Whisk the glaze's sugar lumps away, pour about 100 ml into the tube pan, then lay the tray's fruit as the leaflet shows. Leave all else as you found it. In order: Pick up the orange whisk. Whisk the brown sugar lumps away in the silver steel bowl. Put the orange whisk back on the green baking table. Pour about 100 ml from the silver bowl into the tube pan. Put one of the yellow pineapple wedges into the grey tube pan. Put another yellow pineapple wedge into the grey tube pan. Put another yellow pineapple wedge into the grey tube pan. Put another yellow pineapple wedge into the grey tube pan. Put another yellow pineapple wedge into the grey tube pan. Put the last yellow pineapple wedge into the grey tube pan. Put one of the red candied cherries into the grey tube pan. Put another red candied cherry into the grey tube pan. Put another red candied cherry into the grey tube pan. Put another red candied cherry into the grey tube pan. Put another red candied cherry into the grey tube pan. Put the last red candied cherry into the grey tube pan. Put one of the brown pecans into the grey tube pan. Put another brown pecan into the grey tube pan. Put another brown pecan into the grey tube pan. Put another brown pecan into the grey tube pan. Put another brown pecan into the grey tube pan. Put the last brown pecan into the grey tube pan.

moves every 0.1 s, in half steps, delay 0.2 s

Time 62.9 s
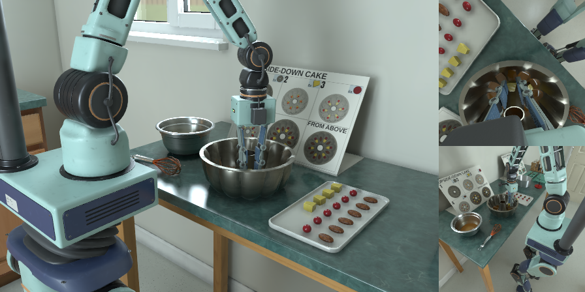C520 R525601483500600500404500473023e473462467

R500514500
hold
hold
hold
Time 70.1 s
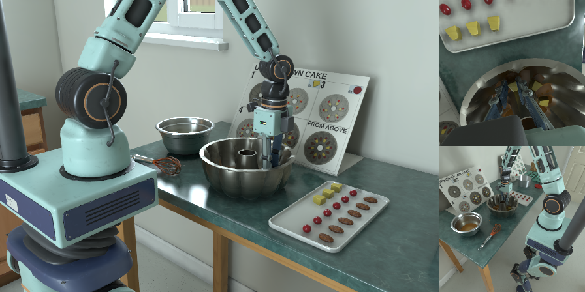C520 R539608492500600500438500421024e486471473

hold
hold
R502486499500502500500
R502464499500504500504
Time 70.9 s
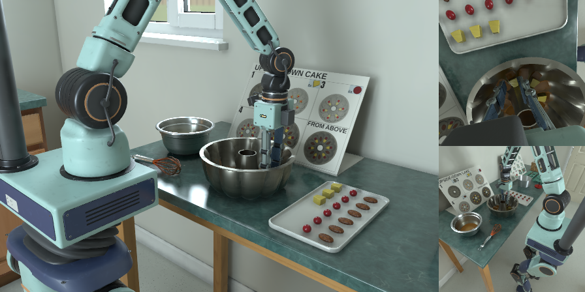C520 R539601492500600500436500423032e482468470

R559452458501520502500
R583490440499522502500
R597514432498522501500
R596526430500522500500
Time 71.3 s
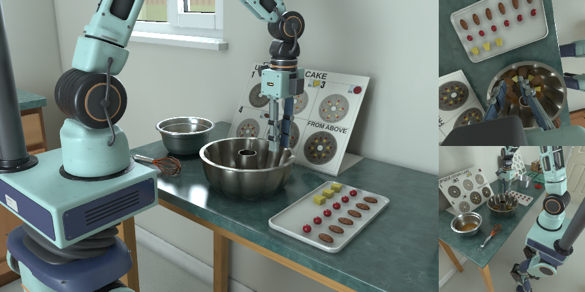C520 R545583487501600501428501431032e476463464

R579548442499520498500
R560568455499518498500
R533564478499514498500
R512546492
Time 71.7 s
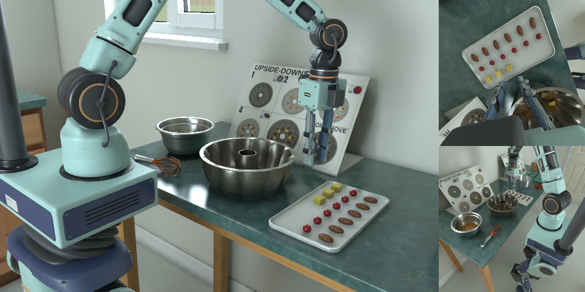C520 R565589474499600500417499444032e492472466

R502524499501504498500
hold
R500500500499500498500
hold
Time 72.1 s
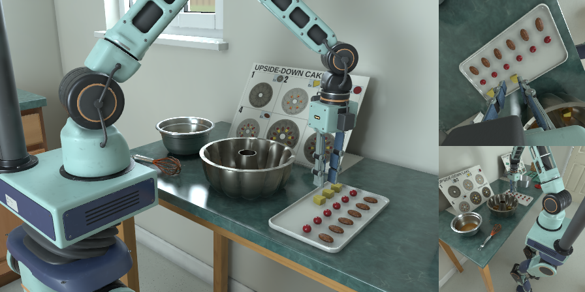C520 R569599470500600500414500450032e499477467

hold
R498510499
R495522497
R493536498
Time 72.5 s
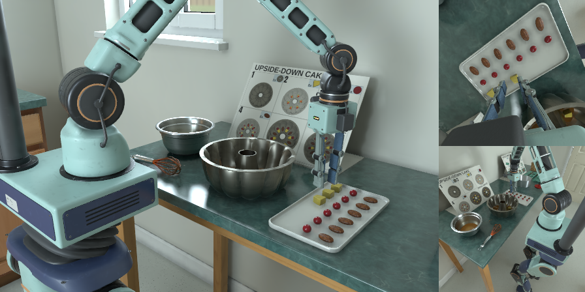C520 R569599470500600500414500450032e498477467

R495544497
R498542499
R500530500
R500514500
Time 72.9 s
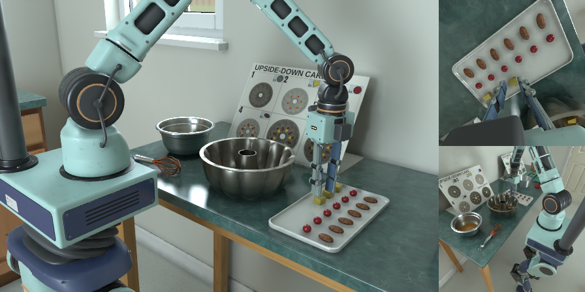C520 R568606470500600500414500450032e501480468

hold
hold
R500498500500500500489
hold
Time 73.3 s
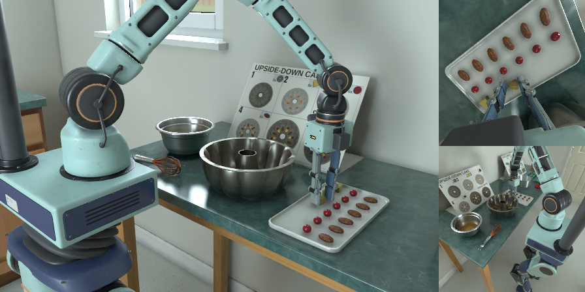C520 R568610470500600500414500450032e503481468

R500500500
hold
hold
hold
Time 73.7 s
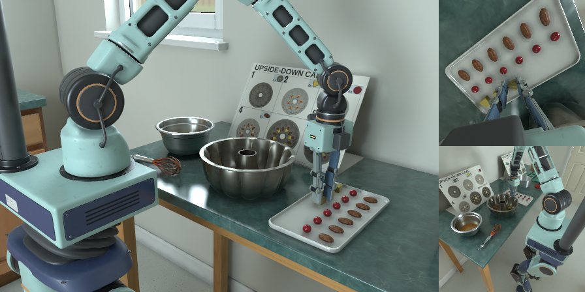C520 R568610470500600500414500450024e503481468

R500484500500492500500
R500460500500482500500
R498424501500468500500
R493398506500452500500
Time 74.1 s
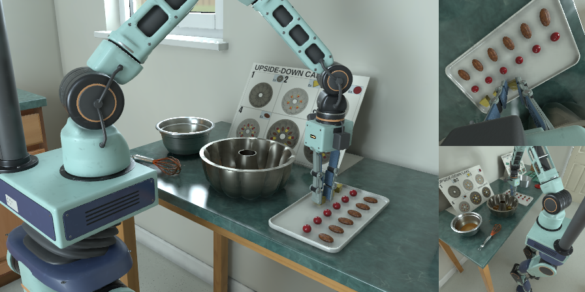C520 R568609470500600500415500448023e502481468

R477392530498434501500
R457404554499422502500
R438438581499420502500
R424470597501422502500
